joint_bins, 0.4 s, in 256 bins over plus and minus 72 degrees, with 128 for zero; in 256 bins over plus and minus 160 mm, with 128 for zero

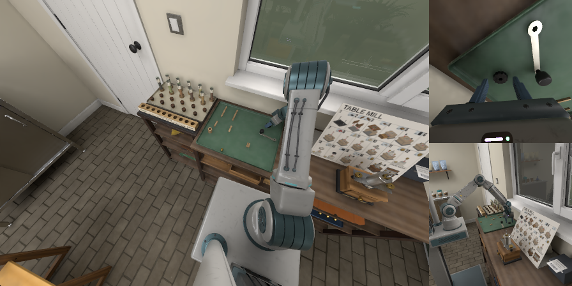R joints -14 54 -23 96 64 40 67, 637 42 30, 17 30 -94, -87 49 0, 54. Torso joints 540. Base. Camera -14 174 754, 47 18 -87, 35 -94 0

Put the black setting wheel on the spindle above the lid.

128 129 129 127 129 127 128 125 128 128 128 128
